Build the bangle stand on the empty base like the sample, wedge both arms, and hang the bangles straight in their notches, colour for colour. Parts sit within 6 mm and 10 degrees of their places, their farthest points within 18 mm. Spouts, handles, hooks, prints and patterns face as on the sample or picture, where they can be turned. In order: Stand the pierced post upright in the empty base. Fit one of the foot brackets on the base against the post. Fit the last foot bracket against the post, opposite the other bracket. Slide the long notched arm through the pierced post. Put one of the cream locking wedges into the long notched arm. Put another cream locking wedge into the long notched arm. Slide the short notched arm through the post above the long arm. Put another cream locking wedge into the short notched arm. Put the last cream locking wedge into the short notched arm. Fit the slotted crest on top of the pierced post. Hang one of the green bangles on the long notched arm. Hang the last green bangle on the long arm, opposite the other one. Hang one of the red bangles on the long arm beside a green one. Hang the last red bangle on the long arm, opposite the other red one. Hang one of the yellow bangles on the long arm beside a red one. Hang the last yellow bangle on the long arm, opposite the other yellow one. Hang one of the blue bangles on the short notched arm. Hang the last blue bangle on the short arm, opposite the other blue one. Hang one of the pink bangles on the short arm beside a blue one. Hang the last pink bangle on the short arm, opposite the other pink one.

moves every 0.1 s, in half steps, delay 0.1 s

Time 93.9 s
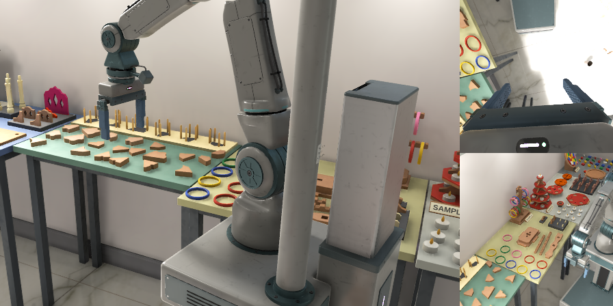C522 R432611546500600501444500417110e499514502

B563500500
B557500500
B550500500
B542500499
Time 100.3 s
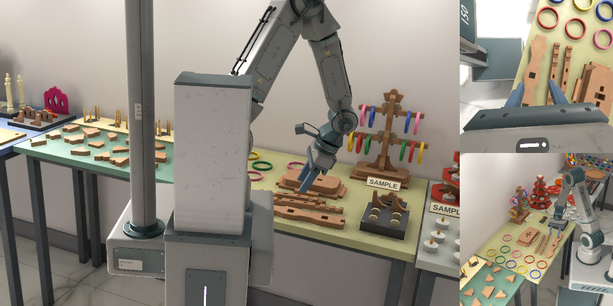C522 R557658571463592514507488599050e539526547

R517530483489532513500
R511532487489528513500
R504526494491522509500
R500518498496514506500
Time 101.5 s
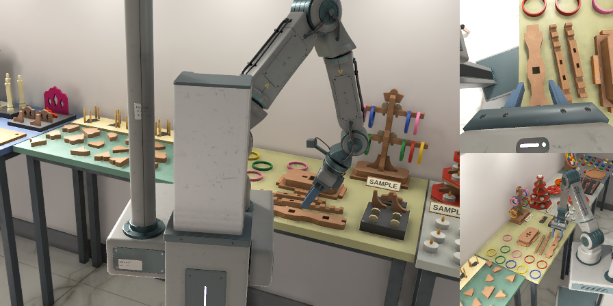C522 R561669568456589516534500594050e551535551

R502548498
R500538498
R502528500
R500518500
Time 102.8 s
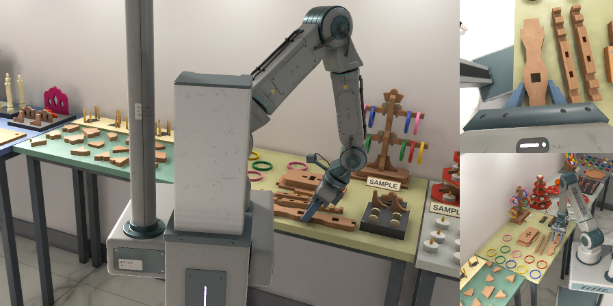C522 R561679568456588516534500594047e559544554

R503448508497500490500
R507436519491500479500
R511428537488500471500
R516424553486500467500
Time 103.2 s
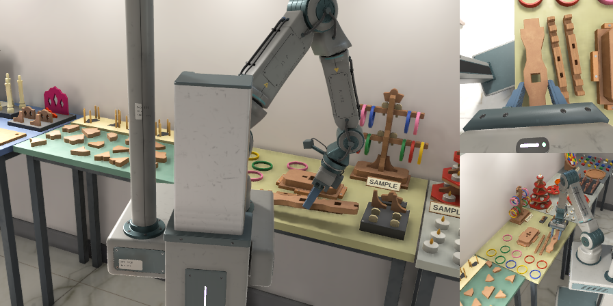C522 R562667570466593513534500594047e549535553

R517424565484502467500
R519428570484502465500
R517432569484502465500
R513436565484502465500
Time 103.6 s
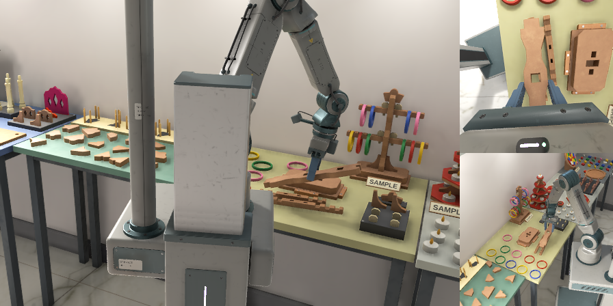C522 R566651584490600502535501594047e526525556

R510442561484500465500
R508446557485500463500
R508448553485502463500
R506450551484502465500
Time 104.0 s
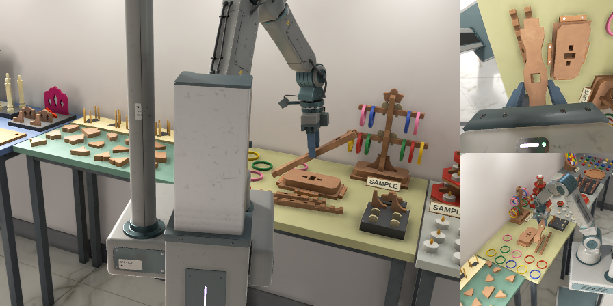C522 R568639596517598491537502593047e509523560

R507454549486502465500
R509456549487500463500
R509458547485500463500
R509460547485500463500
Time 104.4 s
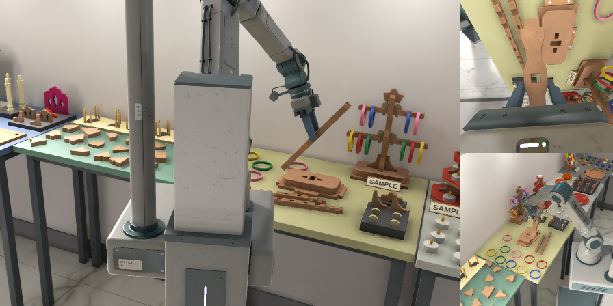C522 R569629607541589481538502592047e495526567

R511466545487502463500
R513470543487502463500
R515480541485500463500
R515488537484500465500
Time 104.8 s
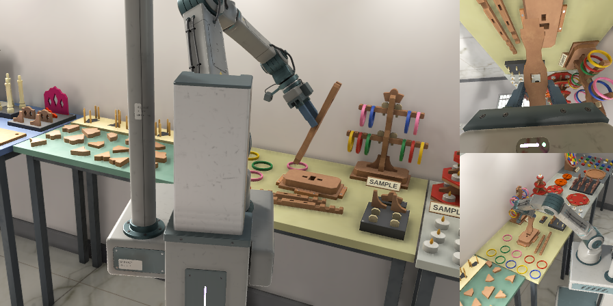C522 R572622616563573472540501592047e482535577

R512500529486500465500e458568549
R509508521488500467500
R505514512490500475500
R504512506493500483500
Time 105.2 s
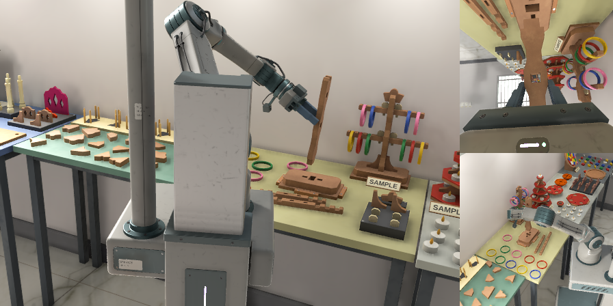C522 R574623622578552466540500592047e473550588

R502508500497500492500
hold
R500500498
hold
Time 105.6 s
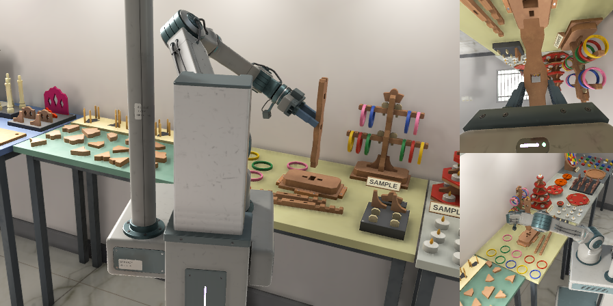C522 R574624623581547464540500592047e469556591

R500502500
R500518500
R500534500
R500540500
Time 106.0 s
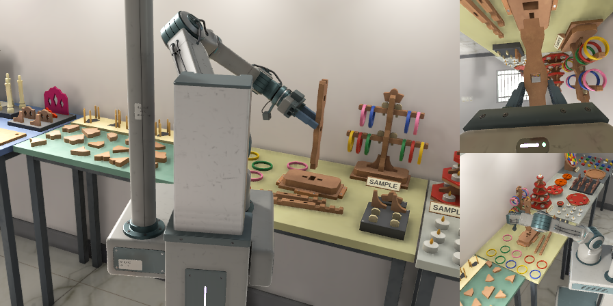C522 R574627622581547464540500591047e470556592

R500536500
R500520500
hold
R500500500
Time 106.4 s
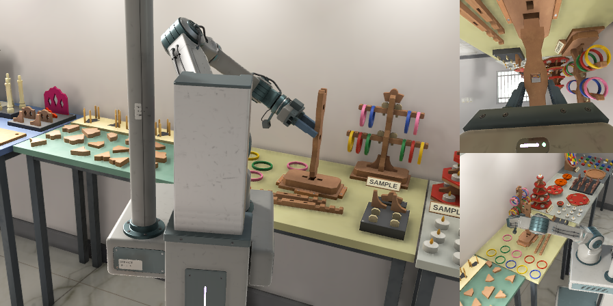C522 R574633623581547464540500592047e469561594

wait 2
R498506502500500498500
R496514502
R496516502
R500512500
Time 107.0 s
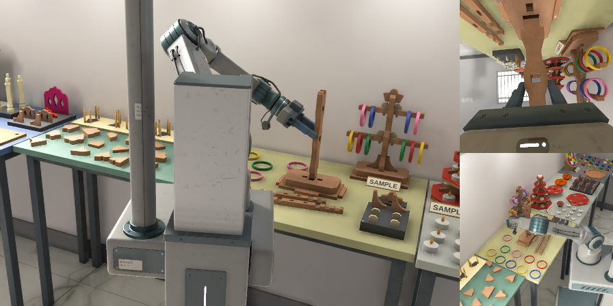C522 R574634623581547464540500592047e469562595

R500514500
R500518500
R500522500
R502526500
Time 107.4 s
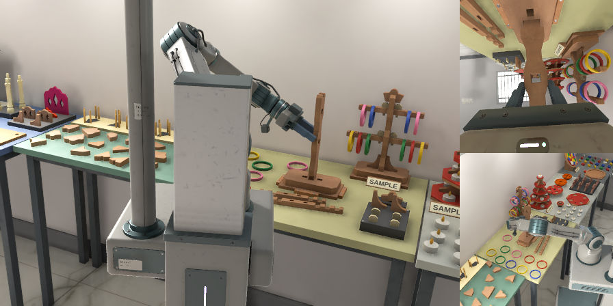C522 R573637623581546464540500592047e469564596

R502532500
R502534500
R502532500
R502530500
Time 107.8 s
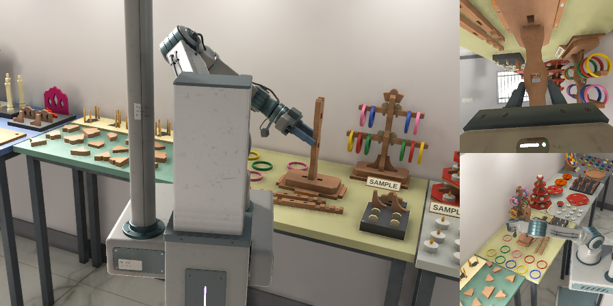C522 R573640623581546464540500592047e468567597

R500528500
hold
hold
hold
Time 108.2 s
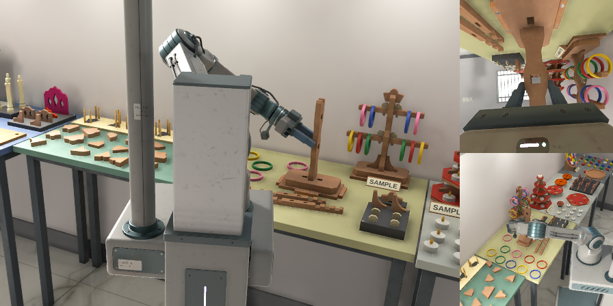C522 R573641623582544464540499592047e468569598

R500512500502500504500
R500502500500500500520
R500500500
hold
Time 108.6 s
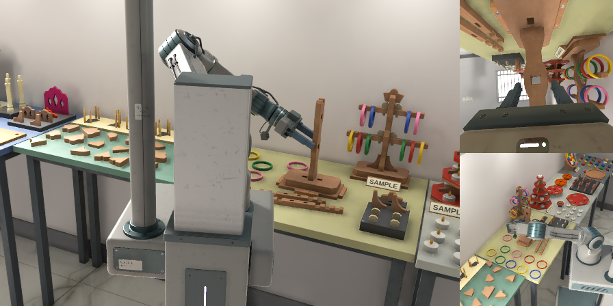C522 R573642623583543464540499592067e467569598

hold
R498498502
R483492509
R467484514502500502500
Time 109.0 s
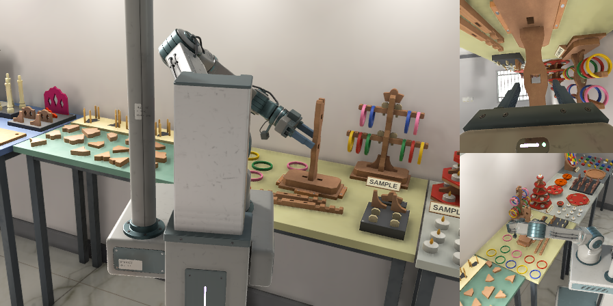C522 R573641623582544464540499592067e467569597

R455478515505500508500
R451480509509500519500
R455490491512500527500
R460500473516498531500
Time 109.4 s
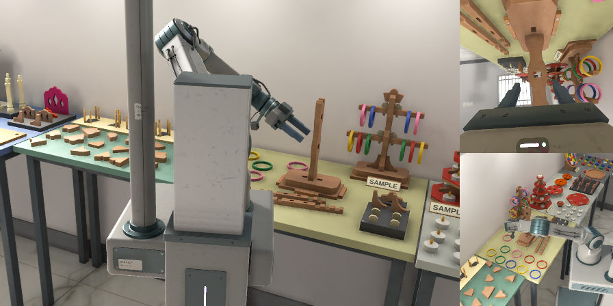C522 R563637625578553467540499592067e465562593

R469504456518498533500
R478506444518500535460
R490508435516500535460
R501506432516500533470
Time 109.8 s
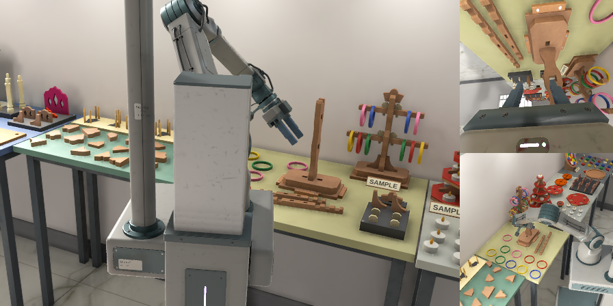C522 R558638616563574475540497592040e471544582

R509506430516500535500
R519504429516500535500
R533502430516500535500
R543502433516500535500
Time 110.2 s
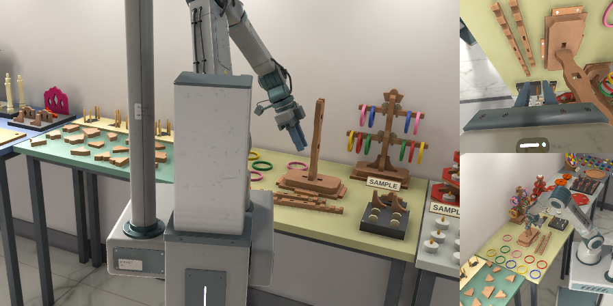C522 R561639601542589485540497592025e486528569

R554502438516500535500
R562504442516500535500
R570504447516500533500
R576506451516500533500
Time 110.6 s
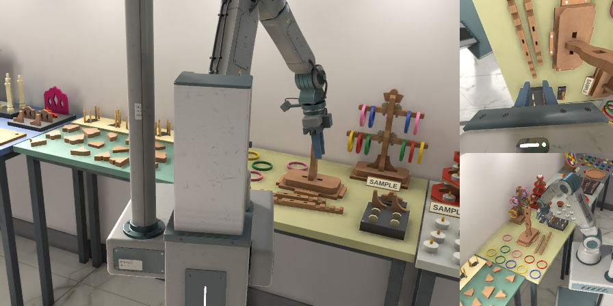C522 R573640588518598495541497591025e508520556

R583508456516500533500
R589512460516498535500
R593516464514498535500
R594518469514500535500
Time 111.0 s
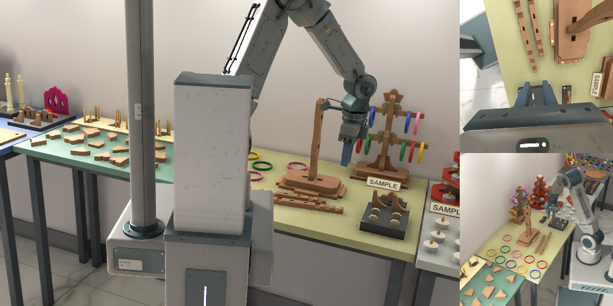C522 R590642579493600506541497591025e529524552

R594520472516500535500
R592522476516500535500
R585526482516500533500
R577528487516500533500
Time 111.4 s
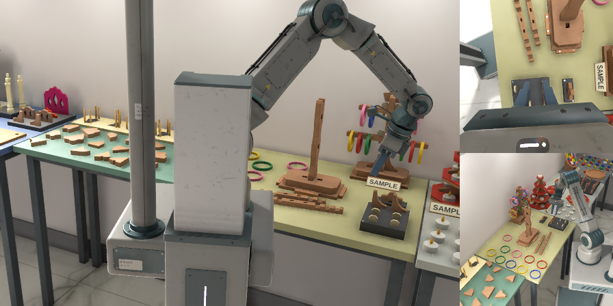C522 R610646573468593516541498591025e555538551

R567528491514500535500
R558530496514500535500
R544530499514500533500
R528528500514500529500
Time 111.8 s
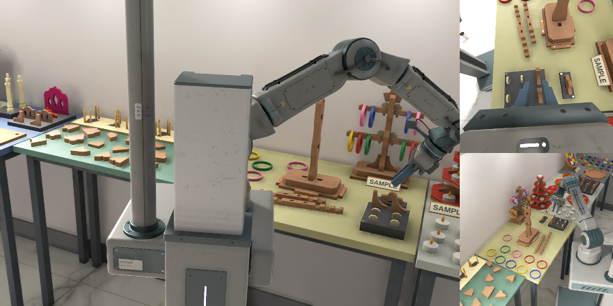C522 R623652572446580525541500591025e576561546

R514522501510500523500
R504516502509500517500
hold
R498502500502500502500
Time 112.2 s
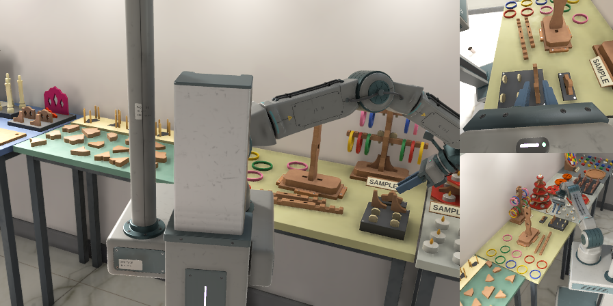C522 R626657572434569530541500591025e585579541

hold
hold
R500520500
R498538500
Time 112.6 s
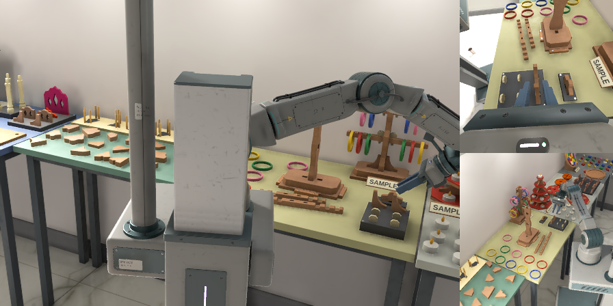C522 R626657572434569530541499591025e586580541

R498550500
R500548500
R500540500
R500530500
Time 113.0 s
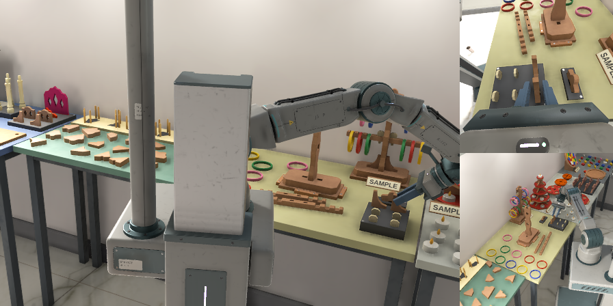C522 R626667572434569530541500591025e587586541

R500516500500500500500
hold
hold
R500500500500500500475
hold
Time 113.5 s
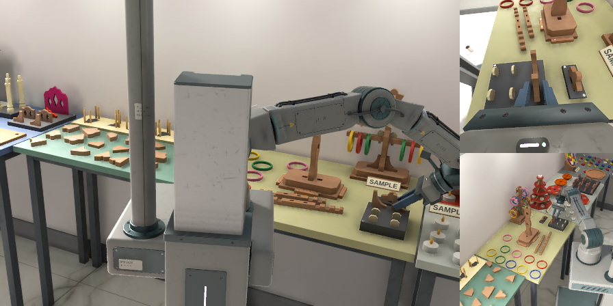C522 R626670572434569530541499591025e588589541

hold
hold
R498496500
R498484500
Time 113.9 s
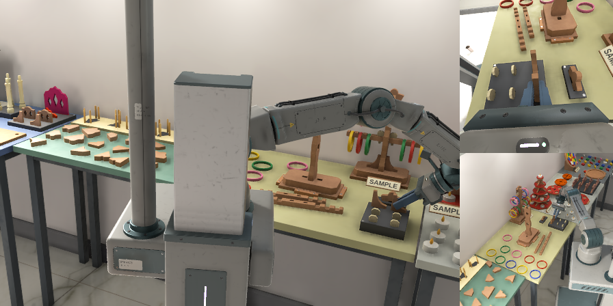C522 R626670572434569530541500591010e588589541

R500468500
R498450498498498502500
R492442495496498504500
R473438490491496507500
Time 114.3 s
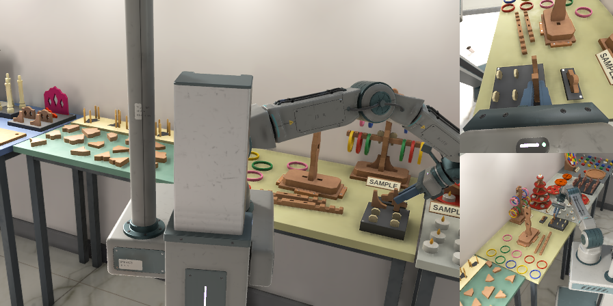C522 R626664571433568529540500591010e587585541

R449442484489494509500
R430454493491494509500
R423468507493494508500
R426482525494496506500
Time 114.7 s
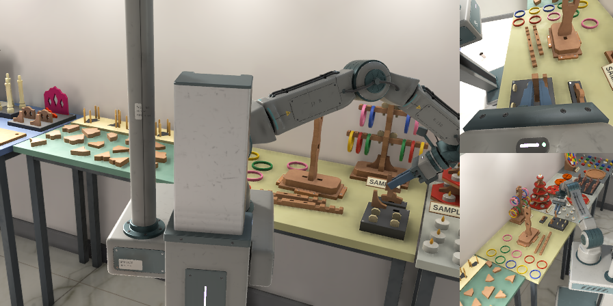C522 R616652569429566523538508592010e582571543

R433492539496498504500
R440500552498498504500
R445504564
R451508577
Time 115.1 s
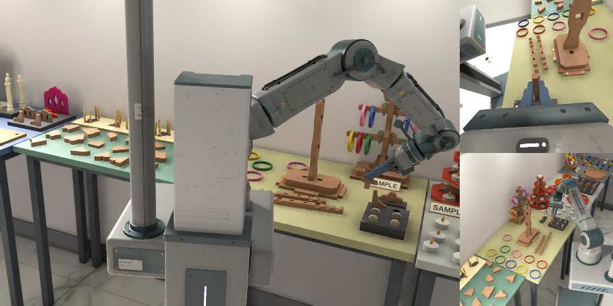C522 R602650577426565520535512593010e575562549

R454512585500500498500e473496546
R458516591502502498500
R461520596504502496500
R466524592504504494500
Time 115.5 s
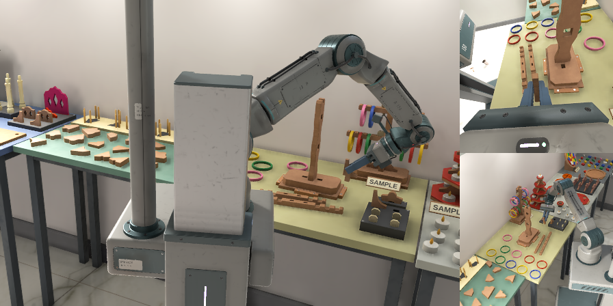C522 R592652595427565520535511593010e569561559

R468526586506504494500
R469526572509506493500
R470524558509506493500
R473520542509504493500
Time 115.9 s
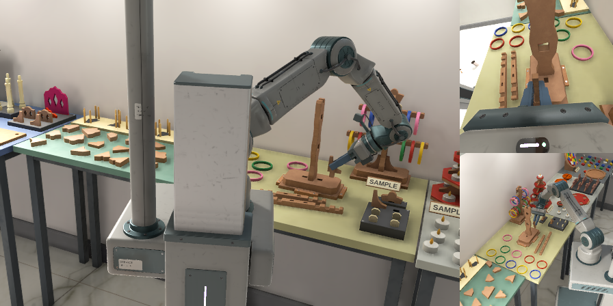C522 R585658613430567525538506592010e566563566

R478518531507504492500
R489510515
hold
hold
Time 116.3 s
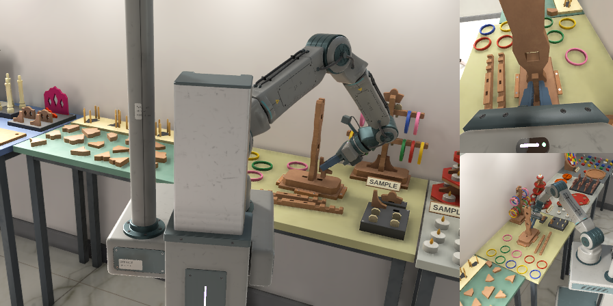C522 R580661619434569530541500591010e564562568

R492506503
R486512505502500500500
R488514505
R496514502
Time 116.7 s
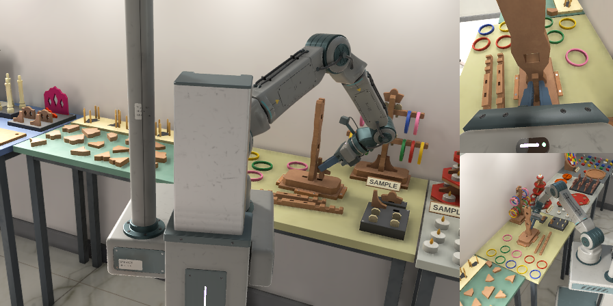C522 R579663620434569530541499591010e563562568

R500514500
R500516500
R500518500
R500522500
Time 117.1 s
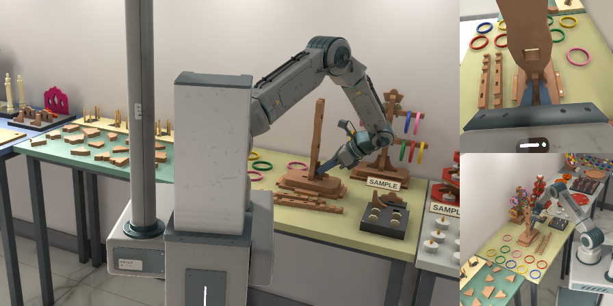C522 R578665620433568530541499591010e564564569

R500526500
R500524500
R500516500
hold
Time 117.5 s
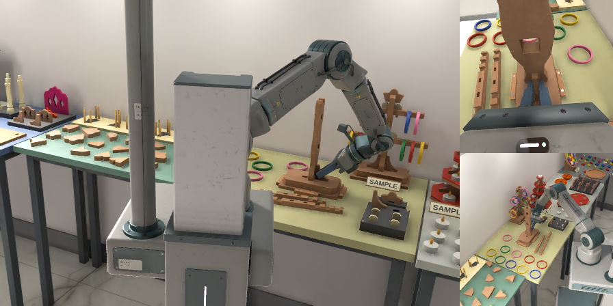C522 R578668620433568530541499591010e565566569

hold
R500508500
R500502500498500498515
R500500500
hold
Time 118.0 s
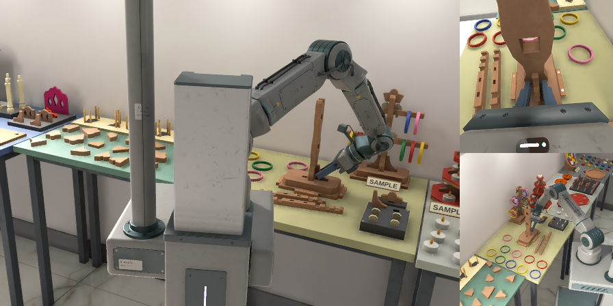C522 R578668620433568530541499591025e565566569

hold
R504498498
R514488495
R527474488
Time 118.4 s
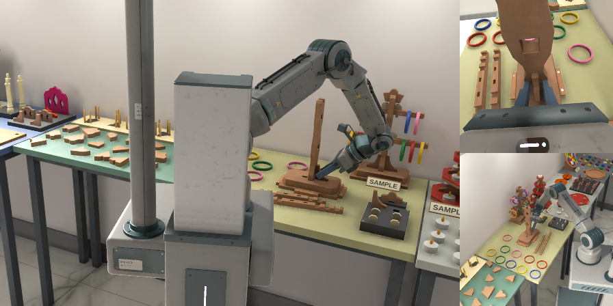C522 R579668620434569530541499591025e565566569

R540460475
R551456461
R556468440
R558484422
